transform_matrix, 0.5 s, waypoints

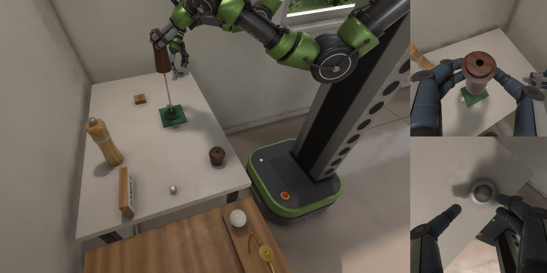R 551 -465 53, 0 0 -100, -79 -62 -1, 55, tips 0 -37 146, 12 35 147, -12 35 147. L 655 -157 321, 67 -41 -62, -52 -85 -1, 38, tips 0 28 145, 12 -27 146, -12 -27 146. Base. Camera 724 511 564, -20 -66 -73, -95 32 -3
right matrix: 0.616 -0.787 0.005 0.551 -0.787 -0.616 0.003 -0.465 0.000 -0.006 -1.000 0.053; gripper: 0.055; thumb: 0.000 -0.037 0.146; index: 0.012 0.035 0.147; middle: -0.012 0.035 0.147
left matrix: 0.520 -0.525 0.674 0.655 -0.329 -0.851 -0.409 -0.157 0.788 -0.009 -0.616 0.321; gripper: 0.038; thumb: 0.000 0.028 0.145; index: 0.012 -0.027 0.146; middle: -0.012 -0.027 0.146
base: 0.000 0.000 0.000

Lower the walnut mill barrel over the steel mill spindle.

right matrix: 0.617 -0.787 0.001 0.549 -0.787 -0.617 0.000 -0.469 0.001 -0.001 -1.000 0.053
left matrix: 0.522 -0.525 0.672 0.656 -0.331 -0.851 -0.408 -0.157 0.786 -0.009 -0.618 0.173; gripper: 0.023; thumb: 0.000 0.009 0.139; index: 0.012 -0.010 0.141; middle: -0.012 -0.013 0.142
